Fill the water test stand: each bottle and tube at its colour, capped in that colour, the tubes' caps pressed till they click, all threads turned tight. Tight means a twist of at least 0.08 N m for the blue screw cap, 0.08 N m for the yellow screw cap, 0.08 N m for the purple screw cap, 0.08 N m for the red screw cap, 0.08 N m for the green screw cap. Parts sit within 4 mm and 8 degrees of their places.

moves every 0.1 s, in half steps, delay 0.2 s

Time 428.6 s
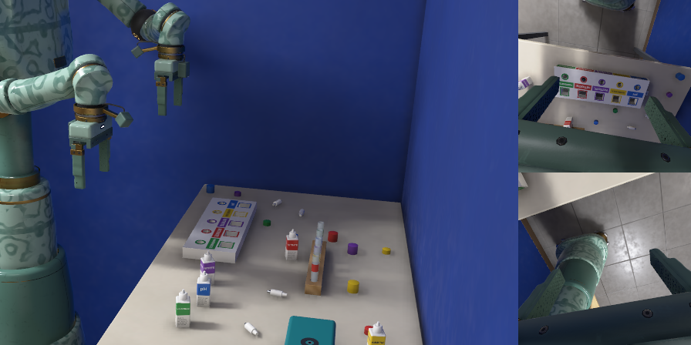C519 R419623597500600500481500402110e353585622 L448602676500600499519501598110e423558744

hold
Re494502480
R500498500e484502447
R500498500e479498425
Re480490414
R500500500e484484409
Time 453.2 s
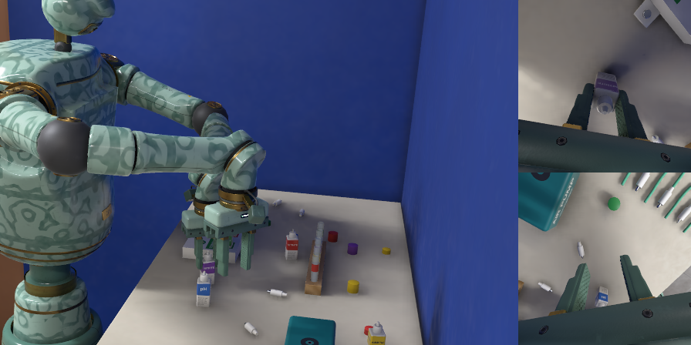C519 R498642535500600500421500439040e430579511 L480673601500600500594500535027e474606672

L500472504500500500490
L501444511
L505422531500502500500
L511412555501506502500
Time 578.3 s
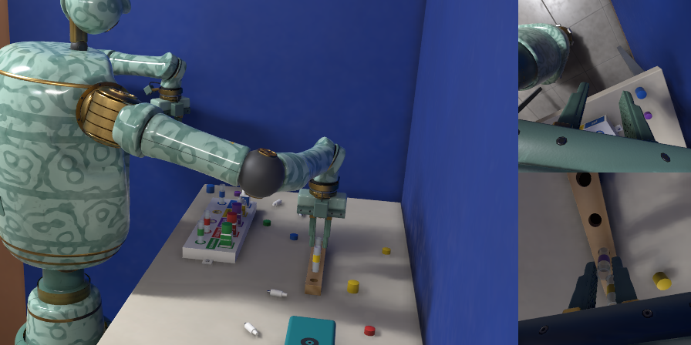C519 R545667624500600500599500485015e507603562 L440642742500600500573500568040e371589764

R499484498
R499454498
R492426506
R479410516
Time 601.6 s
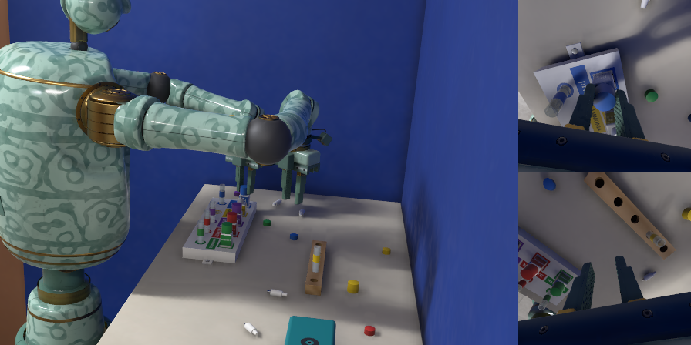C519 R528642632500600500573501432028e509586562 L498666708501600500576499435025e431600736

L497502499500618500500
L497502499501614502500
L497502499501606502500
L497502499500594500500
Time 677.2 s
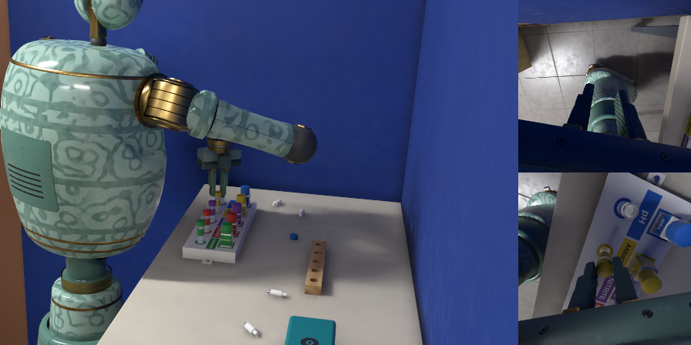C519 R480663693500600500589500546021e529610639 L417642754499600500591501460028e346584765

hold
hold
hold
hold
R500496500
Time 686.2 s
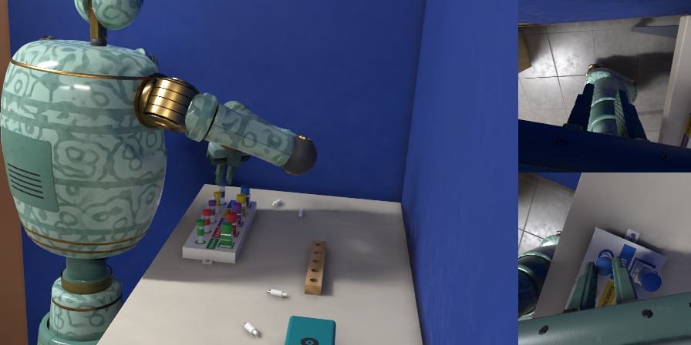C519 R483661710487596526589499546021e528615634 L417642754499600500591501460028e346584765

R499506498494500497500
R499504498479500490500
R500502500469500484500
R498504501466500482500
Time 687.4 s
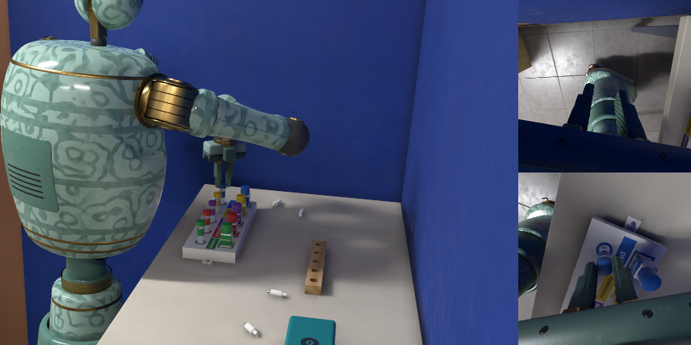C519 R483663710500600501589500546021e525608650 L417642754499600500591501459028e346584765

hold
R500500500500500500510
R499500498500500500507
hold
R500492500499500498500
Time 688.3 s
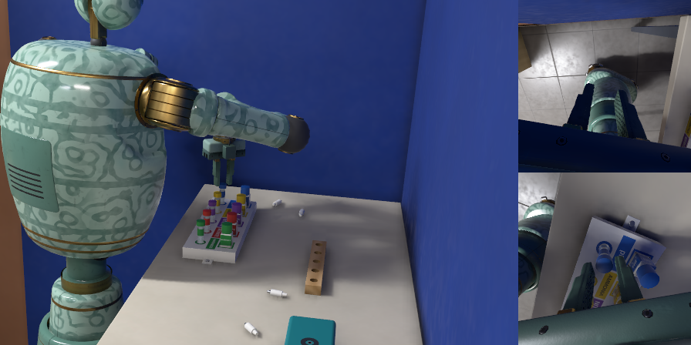C519 R483661710501600500589499546028e525607651 L417642754499600500591501460028e346584765

R479500490
R485510492
R494518497
R499520498
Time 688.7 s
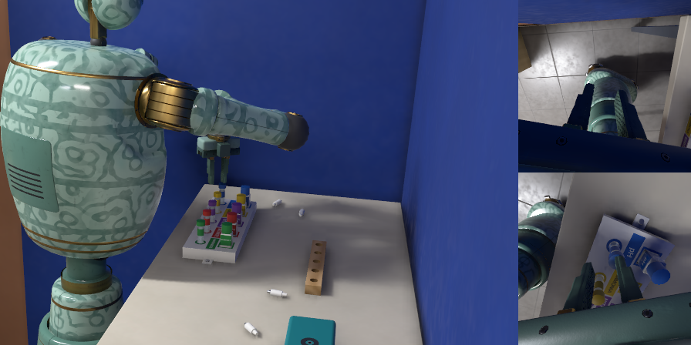C519 R478660709501600500589500546028e524606653 L417642754499600500591501460028e346584765

R501526497
R501526497
hold
hold
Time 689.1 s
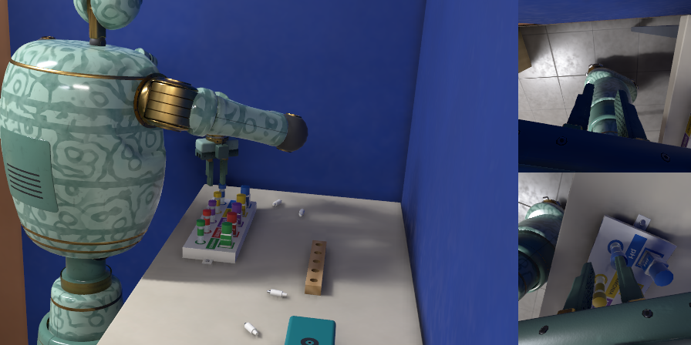C519 R478661708502600501589498546028e524606653 L417642754499600500591500459028e346584765

R500498500497500504540
R503472505497504504540
R517448534499526503540
R532440562499548503523
R541444583500558500500
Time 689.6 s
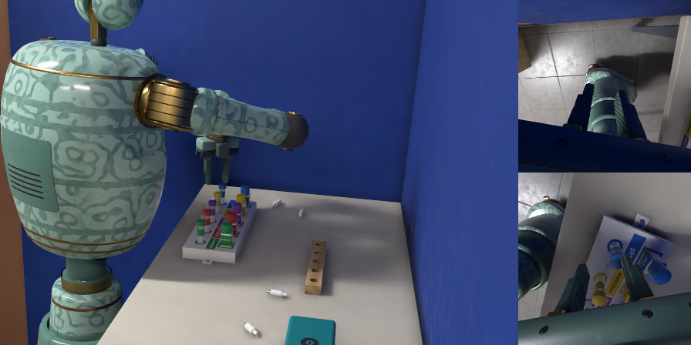C519 R479659709501600500589499545057e524604654 L418642754499600500591501460028e346584765

R549452594500556500500e473464548
R552456599500534500500e463478551
R549462594
R540470576
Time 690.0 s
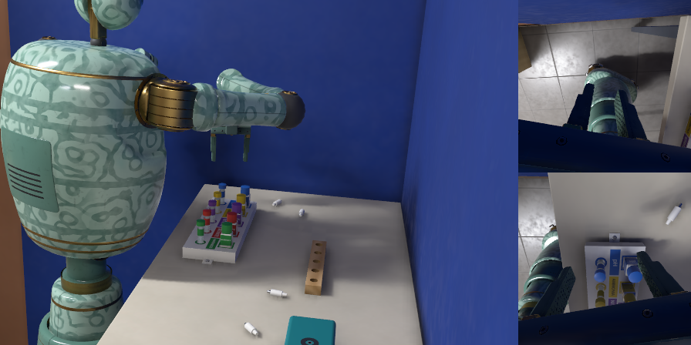C519 R488647726500600499600500506080e521594662 L417642754499600500591501460028e346584765

R528480553
R514490527
R504496507
hold
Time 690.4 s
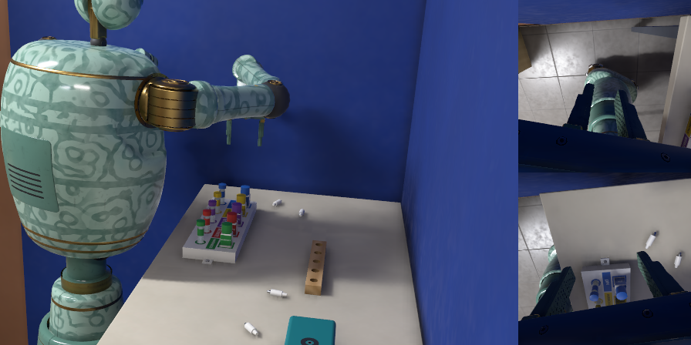C519 R496640743500600499600500501080e511590673 L417642754499600500591501459028e346584765

hold
hold
hold
hold
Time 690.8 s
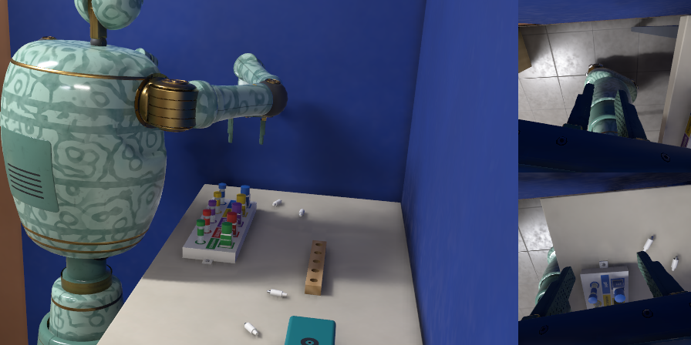C519 R497639744500600499600500501080e511590674 L417642754499600500591501459028e346584765

hold
hold
hold
hold
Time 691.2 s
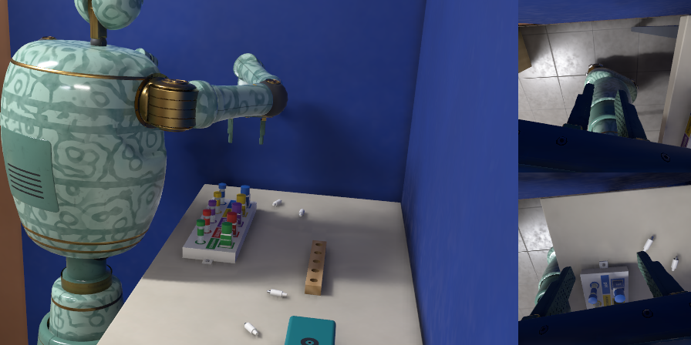C519 R497640744500600499600500501080e511590674 L417642754499600500591501460028e346584765

hold
hold
hold
hold
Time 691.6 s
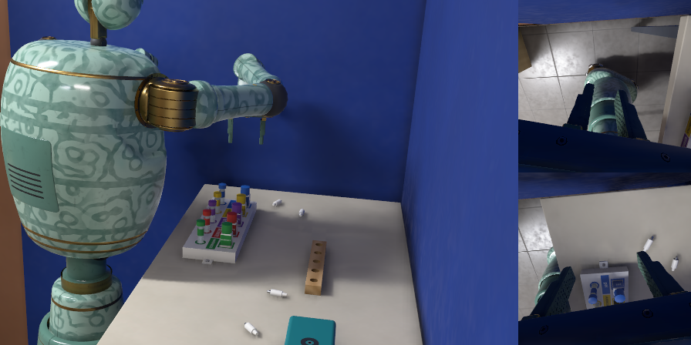C519 R497640744500600499600500501080e511590674 L417642754499600500591501460028e346584765

done
